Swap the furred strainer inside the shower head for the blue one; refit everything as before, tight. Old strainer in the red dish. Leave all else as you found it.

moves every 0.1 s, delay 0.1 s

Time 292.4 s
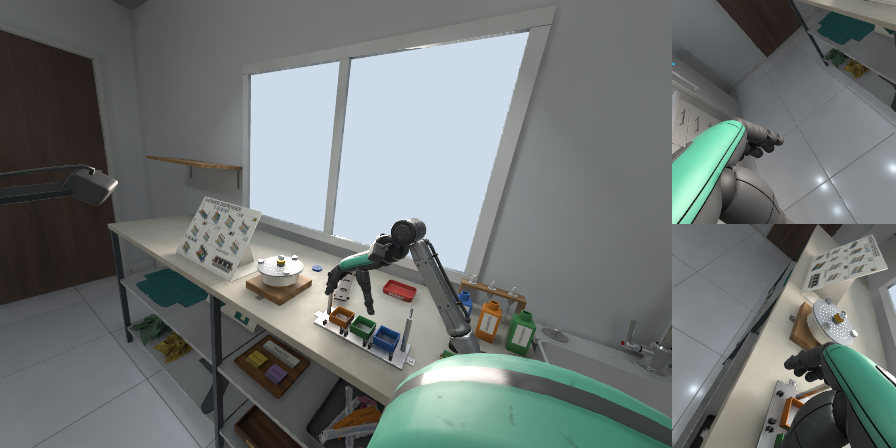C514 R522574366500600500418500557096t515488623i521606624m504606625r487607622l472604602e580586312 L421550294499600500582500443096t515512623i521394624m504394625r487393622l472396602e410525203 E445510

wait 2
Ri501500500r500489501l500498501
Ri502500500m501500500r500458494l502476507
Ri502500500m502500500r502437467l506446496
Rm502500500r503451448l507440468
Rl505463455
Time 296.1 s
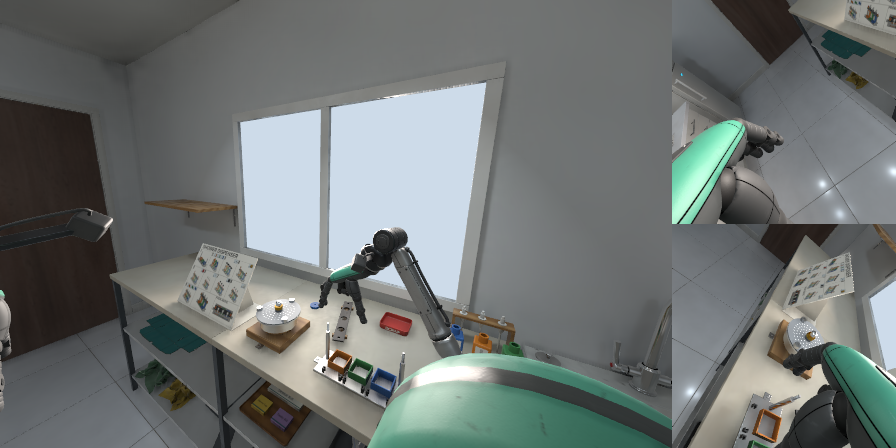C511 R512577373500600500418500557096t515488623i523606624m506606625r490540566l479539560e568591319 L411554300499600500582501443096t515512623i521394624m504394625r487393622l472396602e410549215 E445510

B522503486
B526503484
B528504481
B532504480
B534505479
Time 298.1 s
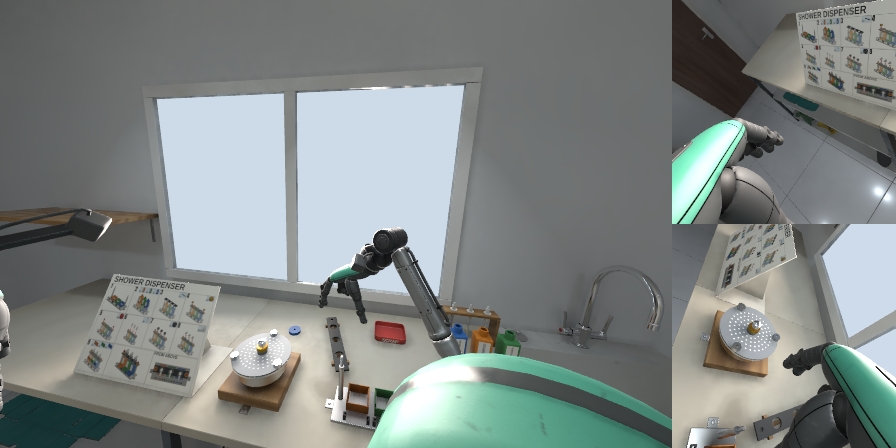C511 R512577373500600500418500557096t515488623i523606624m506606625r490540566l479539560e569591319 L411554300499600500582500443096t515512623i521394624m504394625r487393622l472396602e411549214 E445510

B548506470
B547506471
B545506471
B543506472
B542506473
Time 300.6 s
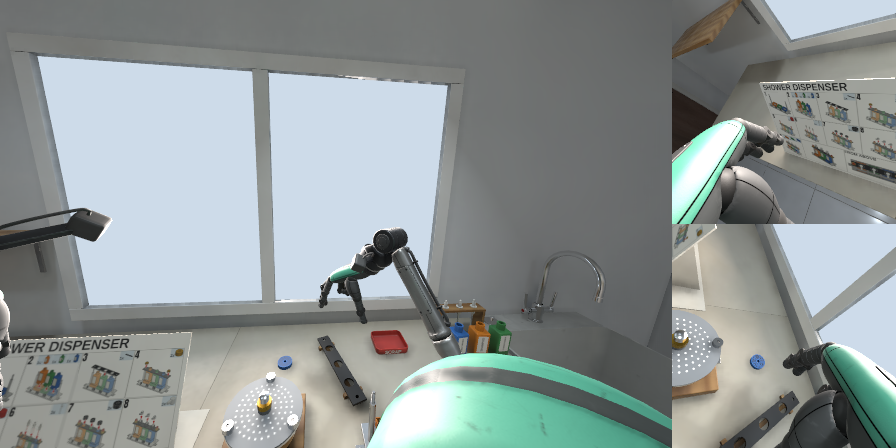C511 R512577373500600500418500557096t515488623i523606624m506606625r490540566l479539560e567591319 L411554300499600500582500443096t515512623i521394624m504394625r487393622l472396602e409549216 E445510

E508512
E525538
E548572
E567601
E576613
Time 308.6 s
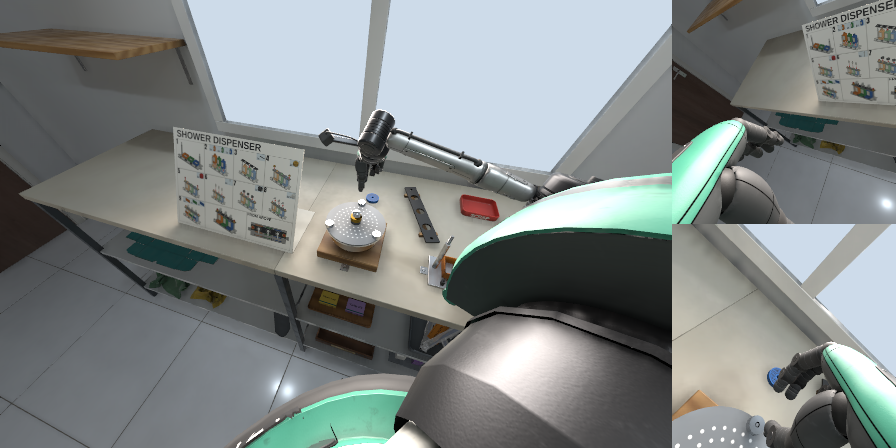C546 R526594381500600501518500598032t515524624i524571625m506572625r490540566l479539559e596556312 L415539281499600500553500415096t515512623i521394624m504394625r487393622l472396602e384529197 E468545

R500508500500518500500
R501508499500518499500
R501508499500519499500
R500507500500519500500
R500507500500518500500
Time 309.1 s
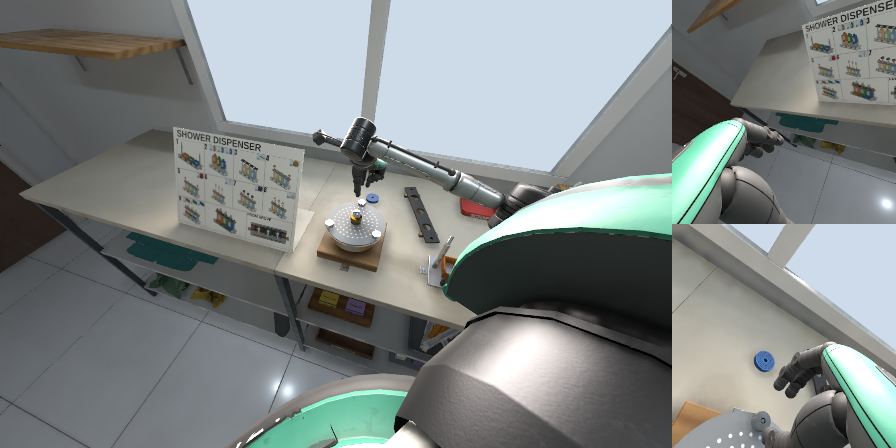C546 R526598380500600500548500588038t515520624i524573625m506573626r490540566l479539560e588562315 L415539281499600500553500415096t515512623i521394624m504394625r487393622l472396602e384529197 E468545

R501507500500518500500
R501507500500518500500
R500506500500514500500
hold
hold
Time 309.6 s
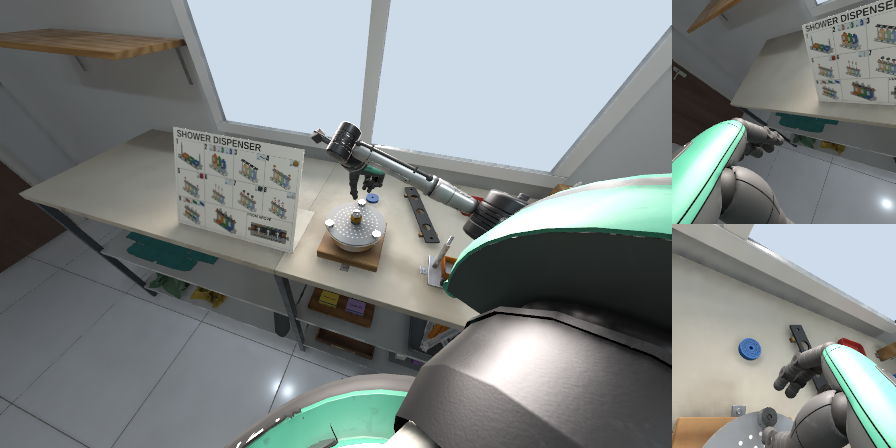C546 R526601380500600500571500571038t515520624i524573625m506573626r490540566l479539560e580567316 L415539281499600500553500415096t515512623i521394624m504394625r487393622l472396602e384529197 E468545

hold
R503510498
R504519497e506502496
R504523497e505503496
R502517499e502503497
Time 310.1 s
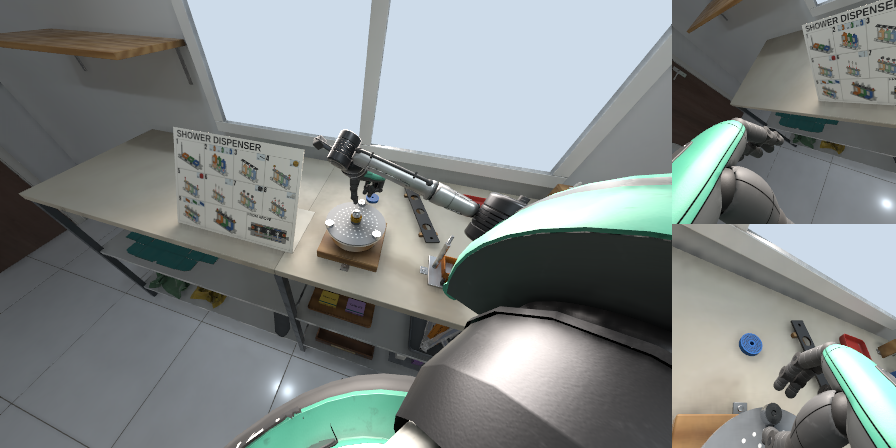C546 R527606380500600500571500571038t515520624i524573625m506573626r490540566l479539560e580568316 L415539281499600500553500415096t515512623i521394624m504394625r487393622l472396602e384529197 E468545

R501510500e500502498
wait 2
Rt501500500
L500500500
R500502500
R500505500
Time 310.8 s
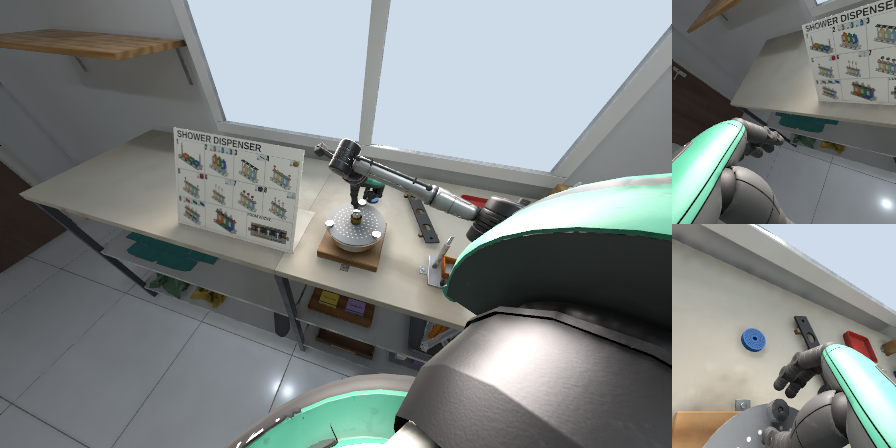C546 R527610380500600500571500571038t515520624i524573625m506573626r490540566l479539560e581569315 L415539281499600500553500415096t515512623i521394624m504394625r487393622l472396602e384529197 E468545

R500506500
hold
R500506500t501500501
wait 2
R500502500
R500499500
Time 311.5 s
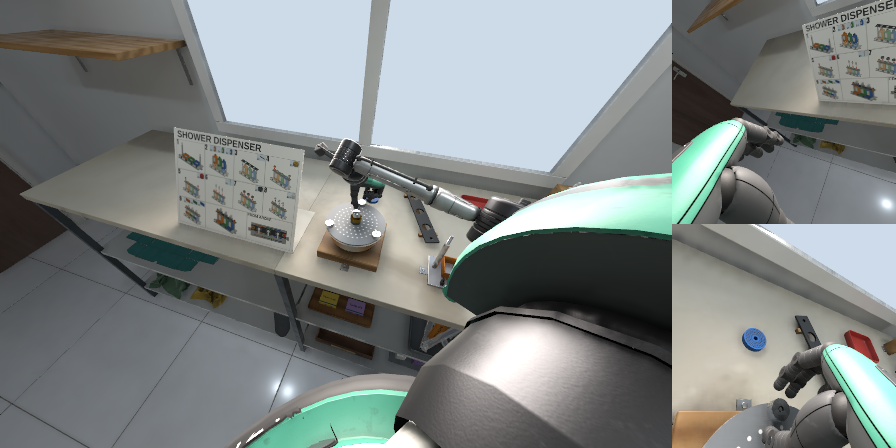C546 R527610380499600500571501571037t515521624i524573625m506573626r490540566l479539560e581569315 L415539281499600500553500415096t515512623i521394624m504394625r487393622l472396602e384529197 E468545

R500498500
Rt500499500
hold
hold
hold
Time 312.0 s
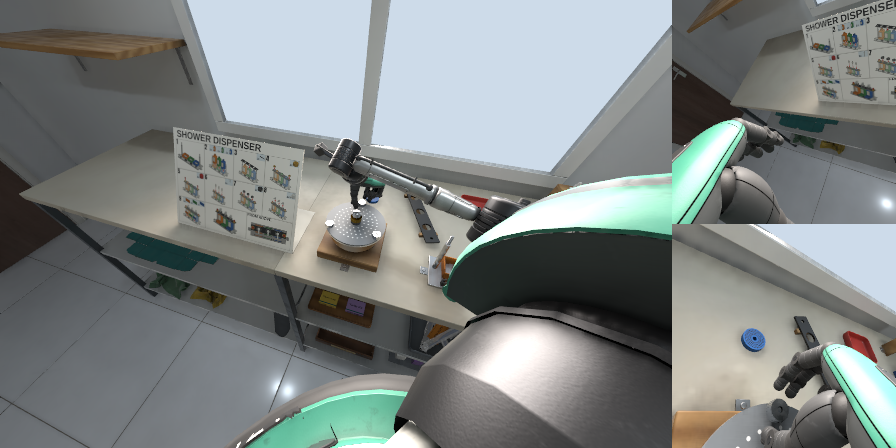C546 R527609380500600500571500571038t515520625i524573625m506573626r490540566l479539560e581569315 L415539281499600500553500415096t515512623i521394624m504394625r487393622l472396602e384529197 E468545

Rt500504500i500498501m500496500
Rt500506500i500496501m500494500
Rt500506500i500495500m500494500
Rt500505500i500493500m500494500
Rt499505500i500493500m500494500
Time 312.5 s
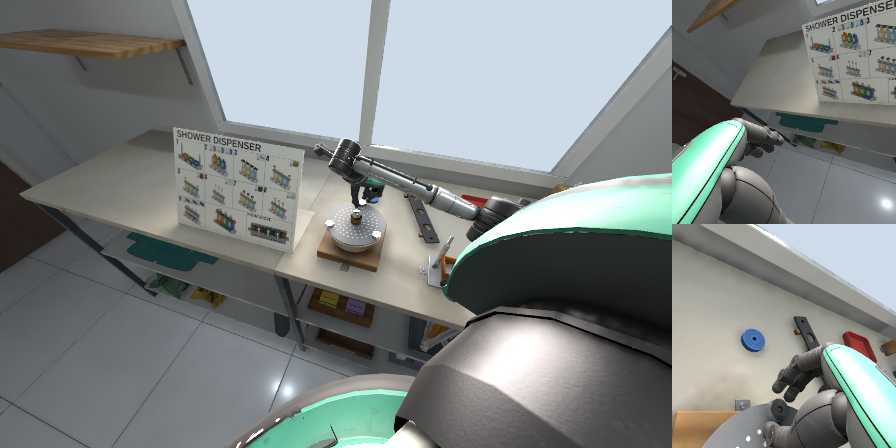C546 R527609380500600500571500571027t516526625i524568626m506567626r490540566l479539560e581569315 L415539281499600500553500415096t515512623i521394624m504394625r487393622l472396602e384529197 E468545

Rt499505500i500494500m500494500
Rt500505500i500493500m500494500
Rt500506500i500493500m500494500
Rt500500499i499493499m500499499
R500500500t501509497i499496498m500495497r500500499l500500499
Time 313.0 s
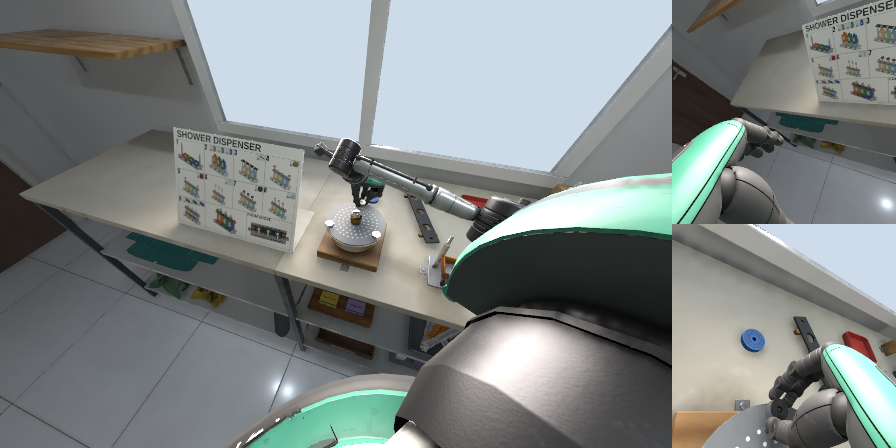C546 R527609380500600500571500571015t515530625i525559627m506561627r490540566l479539560e581569315 L415539281499600500553500415096t515512623i521394624m504394625r487393622l472396602e384529197 E468545

Rt502517495i498494497m500492496r500500497l500500497
Rt502517495l501500497
R500499500500499500500r500500497
R500500500500492500500i499493498r500500497l501501497
R500500500500484500500
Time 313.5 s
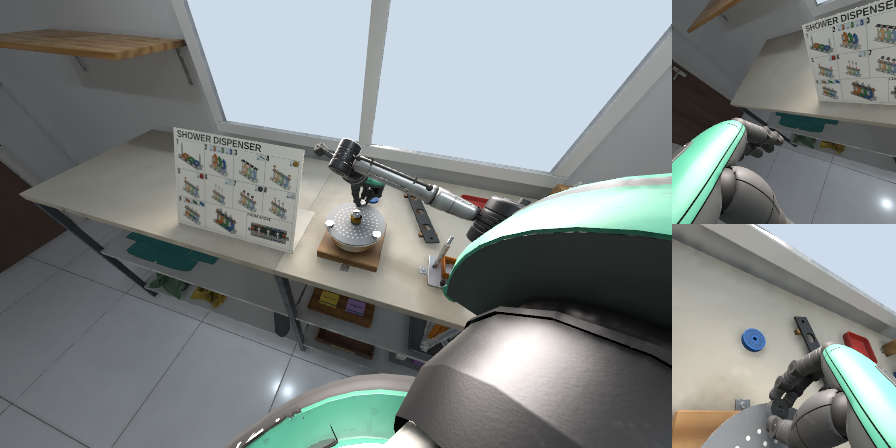C546 R527609380500600500570500572013t515532624i524559626m506560626r491540563l479539557e581569315 L415539281499600500553500415096t515512623i521394624m504394625r487393622l472396602e384529197 E468545

R500500500500476500500r500500497l500500498
R500500500500470500500t501516495i498493497m499492496r500500497l500500498
R500500500500468500500t501515496m500492497l500500498
R500500499500470500500t500516495m500492497r499501498l500501498
R500500499500480500500t501518494i498492497
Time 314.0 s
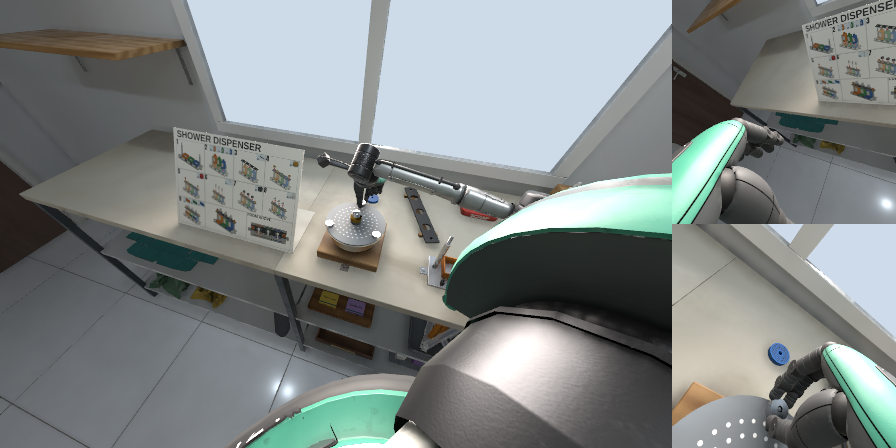C546 R527609380500600500531500595013t516532625i524559625m506560625r491540559l479540553e592563311 L415539281499600500553500415096t515512623i521394624m504394625r487393622l472396602e384529197 E468545

Rt500516495r500501498l500501499
R500500500t500514496i499492498r500501499l500501499
hold
Rr500502499
R500500500500496500500
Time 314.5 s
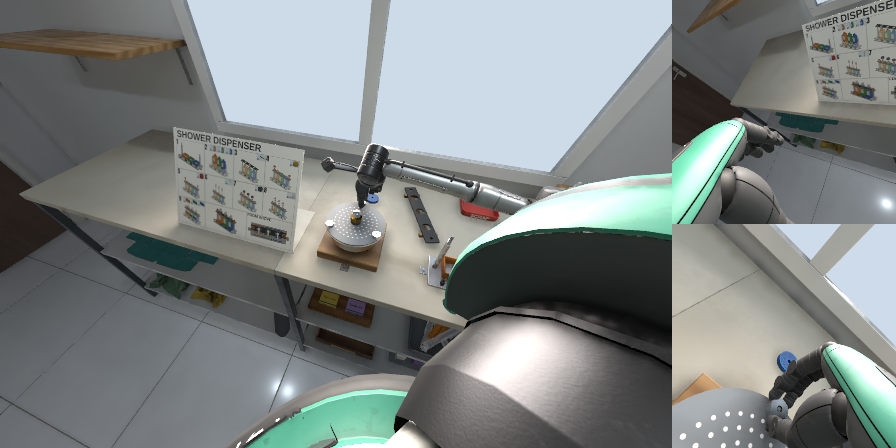C546 R527609380500600501519499598013t516532625i525559626m506560626r490541557l478541551e596559310 L415539281499600500553500415096t515512623i521394624m504394625r487393622l472396602e384529197 E468545

R500500500500488500500
R501500499499474500500
R501501499499458500500
R501501499499450500500t500516495
R502501499500451501500t500518494i498492497m499491496
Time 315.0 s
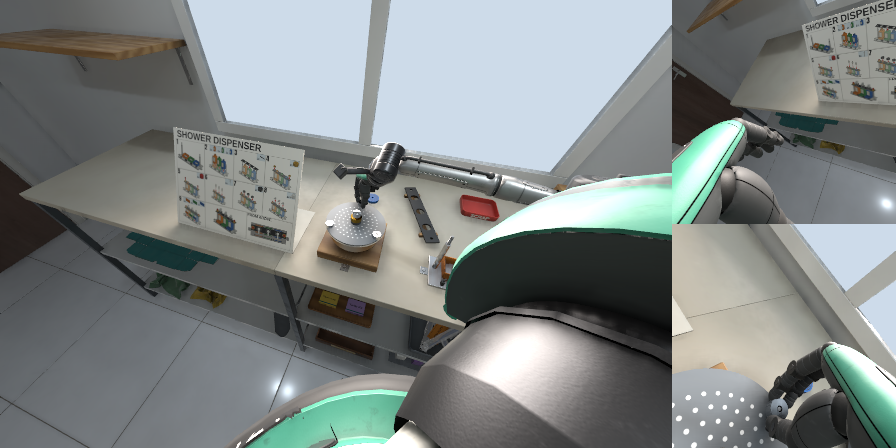C546 R527609380501600500476500597013t516532625i525559626m506560626r490543556l478542551e602552308 L415539281499600500553500415096t515512623i521394624m504394625r487393622l472396602e384529197 E468545

R502501499500454501500t500519493i497491496m499490495
R502501500500457500500t500520493i497490496m500489495
R502501500500458500500m500489495
R502501501500456500500i498489496
R502501500499453500500
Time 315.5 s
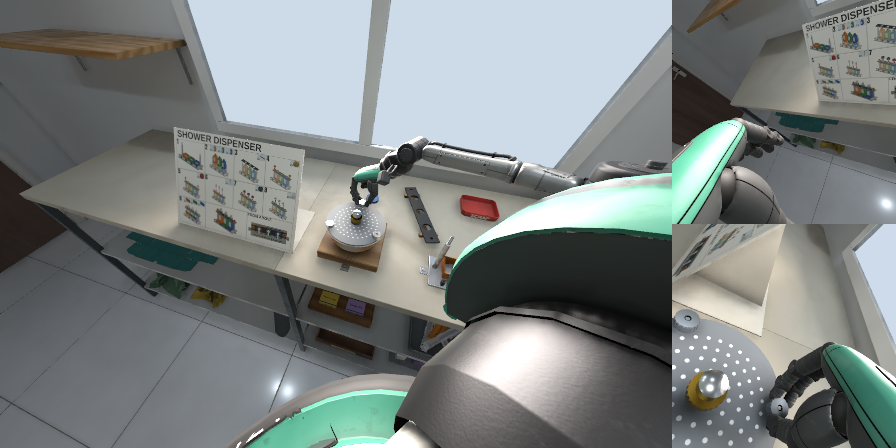C546 R527609379500600500415500552012t516533624i524560626m506561626r490543556l478542551e605546307 L415539281499600500553500415096t515512623i521394624m504394625r487393622l472396602e384529197 E468545

R502501501499449499500
R502501501499445499500
R502501500500443499500
R502501500499442499500
R502501500499441499500
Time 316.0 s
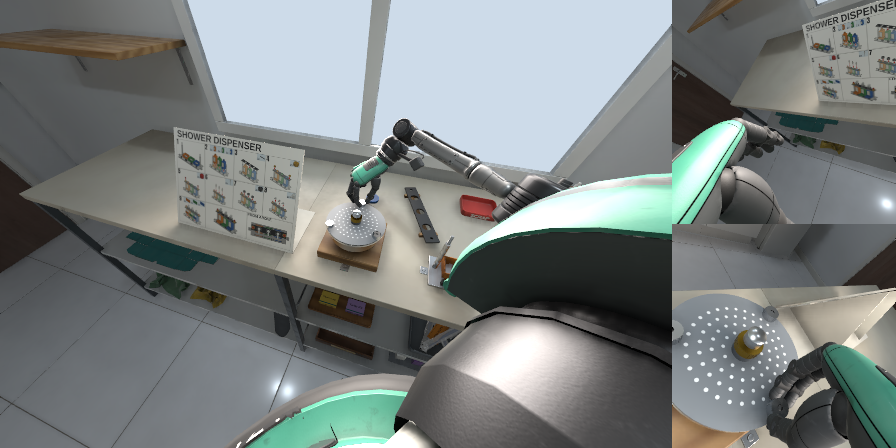C546 R528609380499600501407500465012t515533624i525560626m506561626r490543556l478542551e589559316 L415539281499600500553500415096t515512623i521394624m504394625r487393622l472396602e384529197 E468545

R502501501499441498500
R502500501499446498500
R502500500500454498500e457481517
R502500500500459498500e468478512
R503500501500460499500t500512496i498492497m500491496e474476509
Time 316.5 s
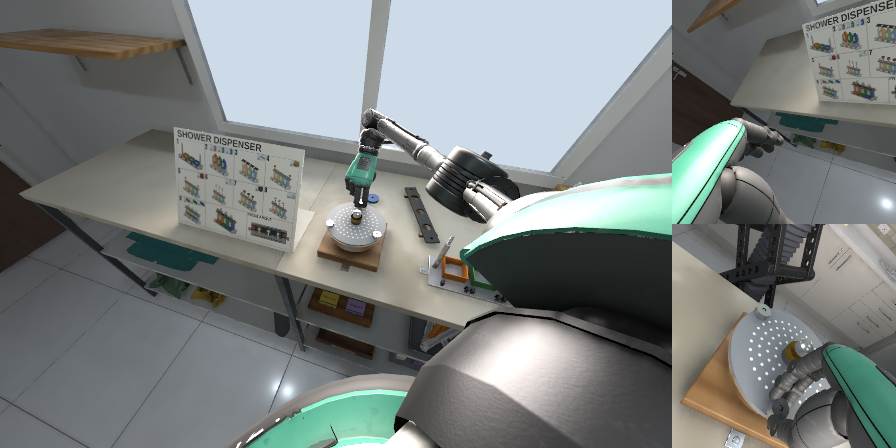C546 R528609380499600500471500404012t514533624i524559625m506561626r490543556l478542551e562554328 L415539281499600500553500415096t515512623i521394624m504394625r487393622l472396602e385529197 E468545

R503500501500458499500t501515495i498492497m500490496e477478508
R503500501500459499500t502518494i498490497m500488495e485482505
R503500501500473499500t503519494
R503500501500489499500
R503500501500498499500
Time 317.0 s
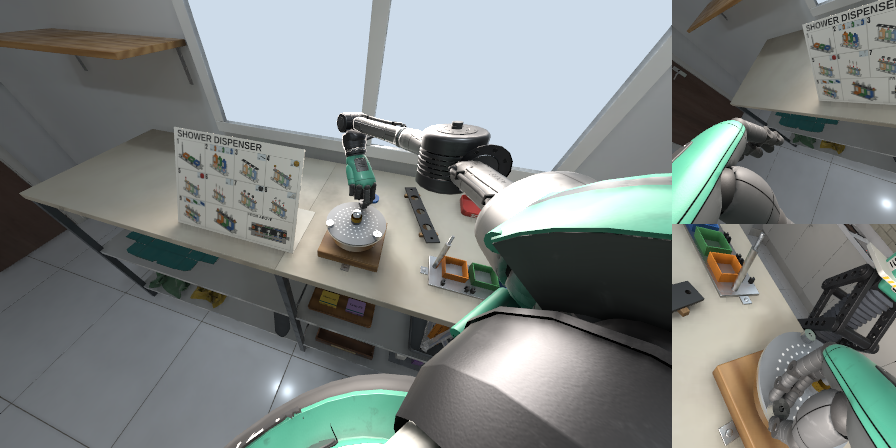C546 R528609380499600500529500404012t513533624i524558625m506561626r490543556l478542551e553545331 L415539281499600500553500415096t515512623i521394624m504394625r487393622l472396602e385529197 E468545

Rt505520493
hold
R502500501t503510497i499496498m500494497
R501500500500503500500t499500500i500499500m500499500
R501500500500508500500t500499500i500501500m500501500
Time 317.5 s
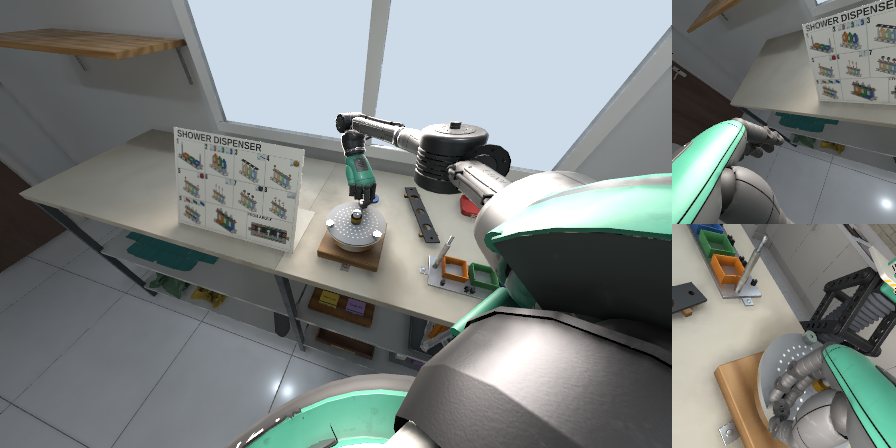C546 R527609380500600500530500405013t512532624i524558625m506562626r490543556l478542551e552545331 L415539281499600500553500415096t515512623i521394624m504394625r487393622l472396602e385529197 E468545

R501500500500515500500t500498500i500501500m500501500
R501501500501528500500t501498500i500502500m500502500
R501501500501543500500t501498500i500503500m500502500
R500501499501553501500t501493500i500511500m500508499r500500503l500499501
R500501499500557501500t502494500i499511500m501509499r500499504l500498505e553503491
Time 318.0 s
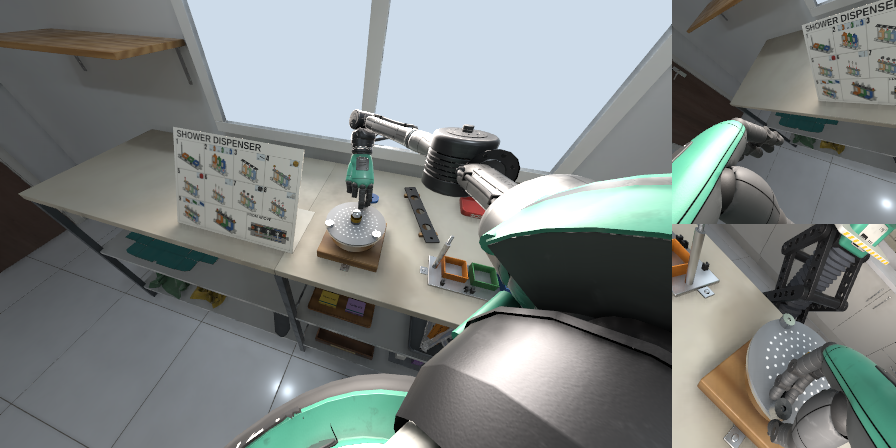C546 R528609380501600500485500401020t512529624i525561625m506566626r490543556l478541551e556546331 L415539280499600500553500415096t515512623i521394624m504394625r487393622l472396602e384529197 E468545

R500500499500559501500i499507500m501508499r500497504
R500500499500559501500t502499500i499503500r500498505l500499503
R499500499501558502500i500502500r500499505l500500502
R499500499501558502500m500498500e558488472
R499500499501558502500m500496501l501500502
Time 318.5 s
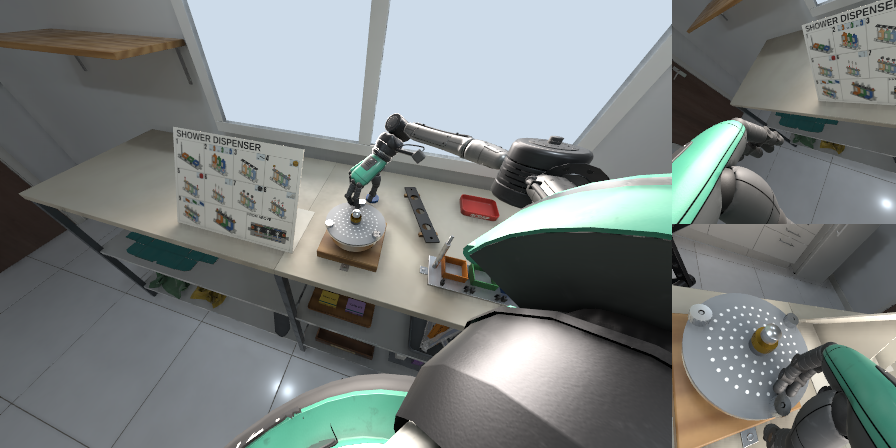C546 R528609380501600500409501459034t515523624i524570625m507575625r490540564l478539557e584546323 L415539280499600500553500415096t515512623i521394624m504394625r487393622l472396602e384529197 E468545

R499500499500557502500i500502501r500500502
R499499499501553502500l500500502
R499499499501546501500m500499500l500500502
R498500499501541501500
R497499499500538501500
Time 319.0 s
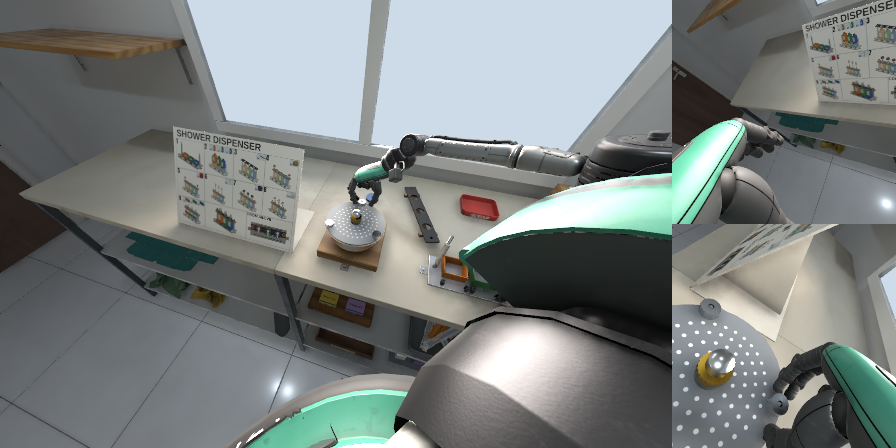C546 R528609379501600500411501546033t515523624i524571626m507570625r490540566l478539559e603539311 L415539280499600500553500415096t515512623i521394624m504394625r487393622l472396602e384529197 E468545

R498500499500537501500i500499500
R499500499500539501500
R499499500500541501500
R499499501500545500500
R499499502500551500500
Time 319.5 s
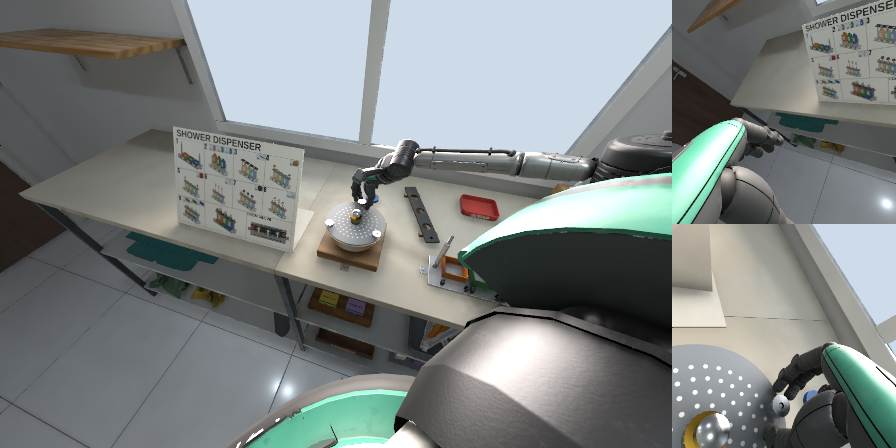C546 R527609379499600500460500592032t515523624i524570626m507570625r490540566l479539560e605538309 L415539280499600500553500415096t515512623i521394624m504394625r487393622l472396602e384529197 E468545

R499500502501556500500e474512522
R499499502501558499500
R500498503500558499500
R500500501500558499500
R500500501500558499500
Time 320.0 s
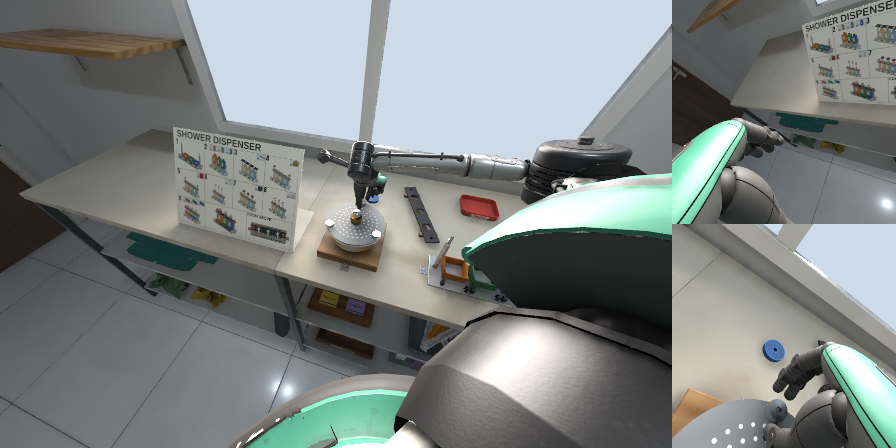C546 R527609380499600500553500585032t515523624i524570626m507570625r490540566l479539560e592544319 L415539280499600500553500415096t515512623i521394624m504394625r487393622l472396602e384529197 E468545

R500500500500558499500
R500500500499548500500
R500500499499527500500
hold
hold
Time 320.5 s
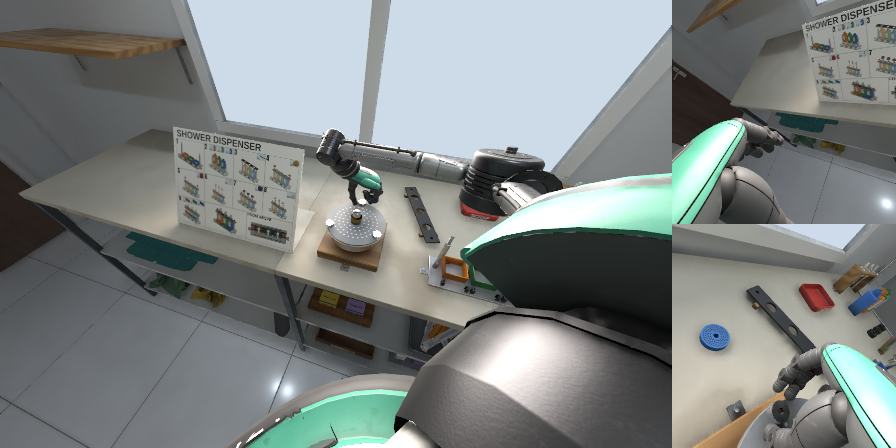C546 R527609380500600501596500527032t515523624i524570626m507570625r490540566l479539560e574552326 L415539280499600500553500415096t515512623i521394624m504394625r487393622l472396602e385529197 E468545

hold
Rt500502500i500496500m500498500
Rt500505500i500493500m500495500
Ri500493500m500495500
Rt500505500i500493500m500495500
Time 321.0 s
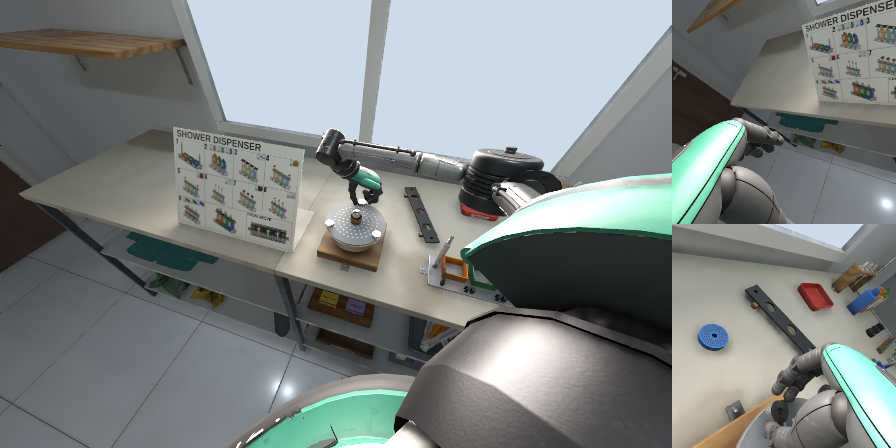C546 R527609380500600500596500528025t515527624i524565626m506567625r490540566l479539560e573552326 L415539280499600500553500415096t515512623i521394624m504394625r487393622l472396602e384529197 E468545

Rt500504500i500493500m500495500
Rt500499500i500493500m500495500
Rt500499500i500493500m500495500
Ri500498499m500495500
Rt501508498i499496498m500498499r500500499l500500499
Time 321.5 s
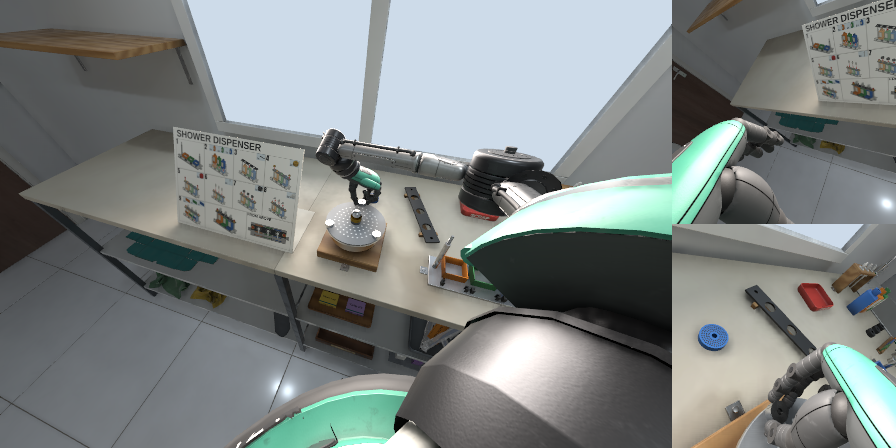C546 R527609380500600500596500528017t515527625i525557627m507560626r490540566l479539560e573552326 L415539280499600500553500415096t515512623i521394624m504394625r487393622l472396602e384529197 E468545

Rt501515496i498494497m499497497r500500497l500500497
Rt502517495i498493497m499495497l501500497
R500500500500493500500r500500497e505495500
R501500499500483500500t502514496i498492497r500500497l501501498
R501499499500467500500l500500498
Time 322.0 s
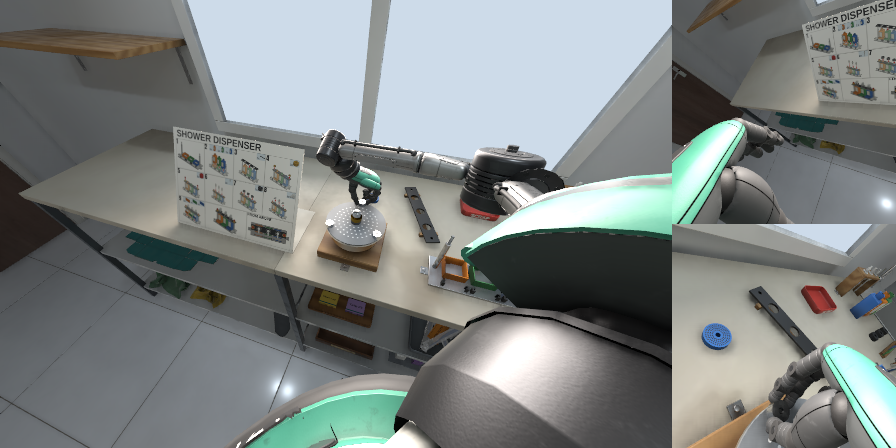C546 R527609380500600500594500534013t515530624i524556625m506560625r491540563l479539557e574551326 L415539280499600500553500415096t515512623i521394624m504394625r487393622l472396602e384529197 E468545

R500499499500453500500r500500497l500500498
R500500499500445500500t500516495i498491497m500494497r500500497l500500498
R500500498500442500500t500518495i498490497m500493497l500501498
R501500498499442500500t500520494i498489496m500492497r499501497l500501498
R501500498499442500500l500501498
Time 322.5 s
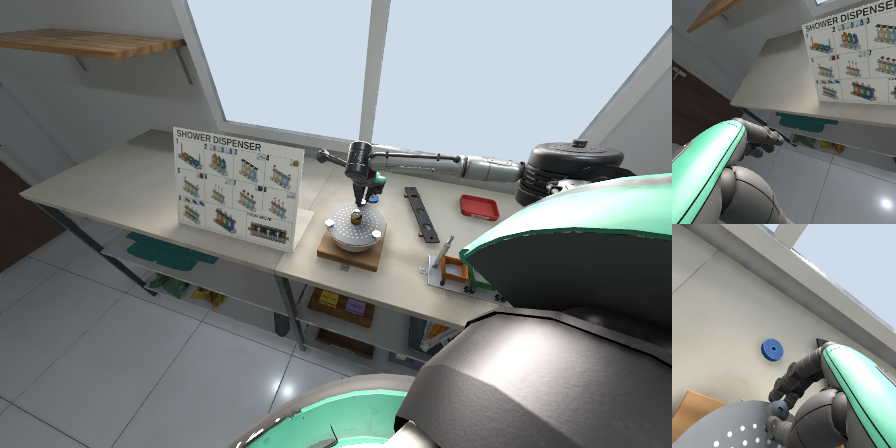C546 R527609380500600500537500593013t516531624i524557626m506559625r491540559l479540553e591546319 L415539280499600500553500415096t515512623i521394624m504394625r487393622l472396602e384529197 E468545

R501500498500444500500t499518494m500492496
R502500498500446500500m500491496r500501499l500501499
R502500498500450500500
R502501499500455500500
R503500499500460501500r500502499
